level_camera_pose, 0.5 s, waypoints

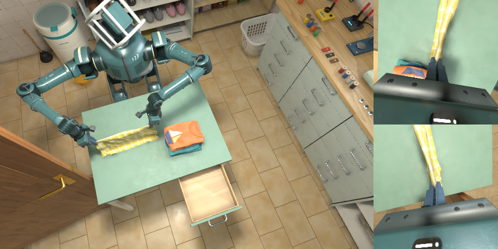R -494 1233 433, 32 95 -5, 33 -16 -93, 2. L -199 1232 535, -22 95 -22, -32 15 94, 2. Base. Camera 2184, 0 92 40, 100 0 0
R377808358532595495533484407002 L450808384478595478468515594002 B500500500

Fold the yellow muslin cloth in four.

R373817368537593495532482407000 L447817394474593474468517593001
